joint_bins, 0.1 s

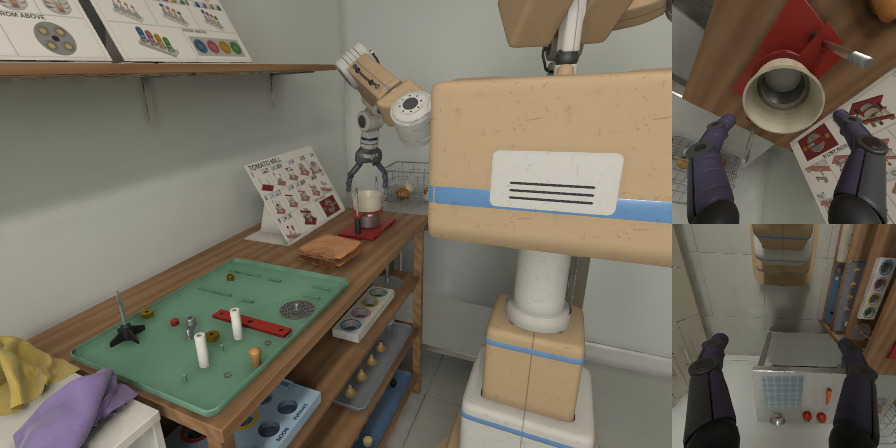R joints 141 -10 -100 90 -68 49 106, 284 15 329, 0 0 -100, 0 100 0, 126, tips 0 -74 146, 0 74 147. L joints -44 133 8 84 -42 21 73, 419 580 158, 15 15 -98, -68 73 1, 115, tips 0 66 146, 0 -66 147. Torso joints 544. Base. Camera -885 -7 518, 83 46 -33, 47 -88 -5

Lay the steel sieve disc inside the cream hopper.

128 128 128 128 128 128 128 255 128 128 128 128 128 128 129 128 128 128 127 129 128 187 128 123 128 128 133 128 128 128 128 128
